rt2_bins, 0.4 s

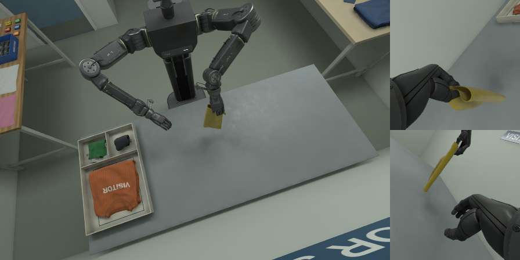R 515 -173 192, 25 28 -93, 63 68 37, 34, tips 12 16 105, 18 63 105, 3 63 105, -11 63 102, -23 65 92. L 572 109 330, -4 7 -100, -100 6 5, 0, tips 9 -36 104, 19 -43 106, 3 -51 106, -10 -57 102, -23 -64 92. Base. Camera 976 -41 1187, -36 2 -93, 24 97 -7

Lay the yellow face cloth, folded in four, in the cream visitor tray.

0 128 128 128 128 128 128 147 128 128 128 128 128 128 128 128 128 128 128 128 128 128 128 128 128 128 128 128 128 255 128 128 128 128 128 128 128 128 128 128 128 128 128 128 128 129 80 128
